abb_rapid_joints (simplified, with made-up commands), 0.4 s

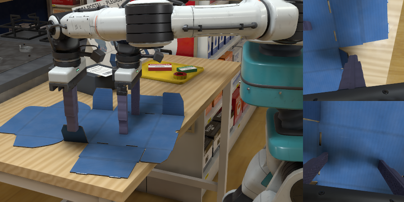R joints 89 1 -106 78 92 -74 77, 444 48 15, 1 0 -100, 0 100 0, 128. L joints 94 38 -103 78 96 -80 40, 545 234 70, 1 -2 -100, 0 100 -2, 0. Torso joints 339. Base. Camera 136 1190 533, 19 -91 -36, -98 -21 -1
T_ROB_R: MoveAbsJ [89.0,1.2,-105.9,78.2,92.2,-74.3,76.7], v10, fine, tool0;
T_ROB_R: g_MoveTo 128.0;
T_ROB_L: MoveAbsJ [93.7,37.7,-102.7,78.5,95.9,-79.5,39.9], v10, fine, tool0;
T_ROB_L: g_MoveTo 0.0;
Set_torso [338.6];
Set_base [0.0,0.0,0.0];

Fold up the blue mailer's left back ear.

T_ROB_R: MoveAbsJ [87.6,0.8,-106.8,77.2,91.5,-73.0,76.3], v30, fine, tool0;
T_ROB_L: MoveAbsJ [92.2,33.7,-101.8,77.5,100.4,-74.5,41.4], v200, fine, tool0;
Set_torso [334.1];
Set_base [0.0,-0.1,0.0];
